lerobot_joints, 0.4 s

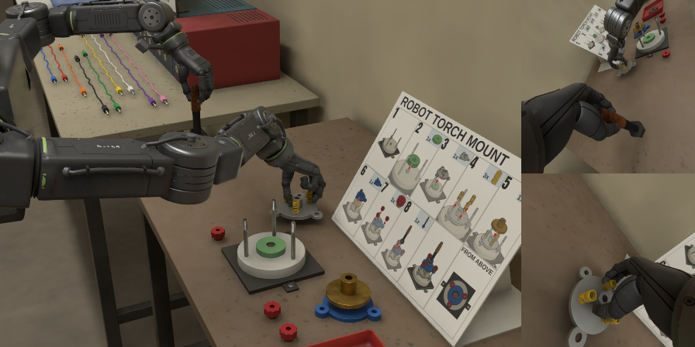R joints 75 -6 -92 52 42 -65 59, 635 90 41, 3 -13 -99, 99 15 1, 37, tips 13 11 105, 21 60 105, 5 62 106, -8 34 48, -18 34 43. L joints 101 87 -97 110 104 -58 -21, 464 361 190, 0 0 -100, -76 65 0, 15, tips 12 -24 104, 19 -52 106, 4 -50 105, -10 -45 102, -23 -46 92. Torso joints 706. Base. Camera 260 -1041 715, 22 86 -46, 97 -25 -2
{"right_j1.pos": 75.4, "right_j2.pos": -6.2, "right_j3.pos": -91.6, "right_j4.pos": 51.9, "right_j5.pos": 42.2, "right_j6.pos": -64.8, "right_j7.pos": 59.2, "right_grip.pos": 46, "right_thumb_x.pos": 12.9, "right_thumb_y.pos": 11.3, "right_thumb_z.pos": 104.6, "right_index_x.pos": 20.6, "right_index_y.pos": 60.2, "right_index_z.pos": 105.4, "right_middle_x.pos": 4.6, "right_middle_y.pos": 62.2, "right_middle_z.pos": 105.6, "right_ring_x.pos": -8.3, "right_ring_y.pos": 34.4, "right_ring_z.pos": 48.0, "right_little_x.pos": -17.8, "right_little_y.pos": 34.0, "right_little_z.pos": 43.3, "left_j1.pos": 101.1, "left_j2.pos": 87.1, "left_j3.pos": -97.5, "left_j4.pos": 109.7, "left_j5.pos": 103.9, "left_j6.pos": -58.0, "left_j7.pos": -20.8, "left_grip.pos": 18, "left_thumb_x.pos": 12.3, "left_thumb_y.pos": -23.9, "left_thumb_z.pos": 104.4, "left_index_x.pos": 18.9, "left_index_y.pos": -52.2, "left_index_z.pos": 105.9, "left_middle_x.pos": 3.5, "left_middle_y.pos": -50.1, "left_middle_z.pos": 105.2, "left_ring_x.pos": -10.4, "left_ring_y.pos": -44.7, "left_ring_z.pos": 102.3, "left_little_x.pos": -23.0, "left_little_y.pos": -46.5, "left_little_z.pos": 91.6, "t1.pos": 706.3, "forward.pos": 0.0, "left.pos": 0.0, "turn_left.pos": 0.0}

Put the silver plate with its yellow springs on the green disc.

{"right_j1.pos": 81.3, "right_j2.pos": 3.0, "right_j3.pos": -91.0, "right_j4.pos": 69.2, "right_j5.pos": 45.7, "right_j6.pos": -72.8, "right_j7.pos": 62.6, "right_grip.pos": 28, "right_thumb_x.pos": 13.7, "right_thumb_y.pos": 28.9, "right_thumb_z.pos": 101.7, "right_index_x.pos": 19.0, "right_index_y.pos": 52.1, "right_index_z.pos": 103.2, "right_middle_x.pos": 4.9, "right_middle_y.pos": 52.5, "right_middle_z.pos": 103.0, "right_ring_x.pos": -8.7, "right_ring_y.pos": 34.4, "right_ring_z.pos": 48.2, "right_little_x.pos": -17.4, "right_little_y.pos": 34.0, "right_little_z.pos": 43.1, "left_j1.pos": 101.2, "left_j2.pos": 87.1, "left_j3.pos": -97.4, "left_j4.pos": 109.8, "left_j5.pos": 103.9, "left_j6.pos": -58.2, "left_j7.pos": -20.7, "left_grip.pos": 0, "left_thumb_x.pos": 15.3, "left_thumb_y.pos": -37.9, "left_thumb_z.pos": 100.4, "left_index_x.pos": 17.2, "left_index_y.pos": -39.8, "left_index_z.pos": 101.6, "left_middle_x.pos": 3.0, "left_middle_y.pos": -48.3, "left_middle_z.pos": 104.4, "left_ring_x.pos": -10.4, "left_ring_y.pos": -44.6, "left_ring_z.pos": 102.3, "left_little_x.pos": -23.0, "left_little_y.pos": -46.5, "left_little_z.pos": 91.6, "t1.pos": 706.1, "forward.pos": -0.1, "left.pos": 0.0, "turn_left.pos": 0.0}
